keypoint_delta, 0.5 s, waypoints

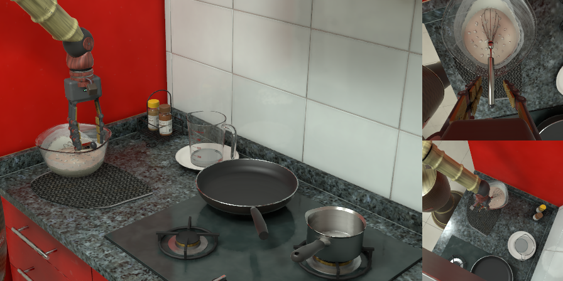R -348 757 1701, 3 100 -6, 85 0 52, 55. Camera 898, 0 41 91, 100 0 0

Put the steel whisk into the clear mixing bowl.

R491419496487501493513501509
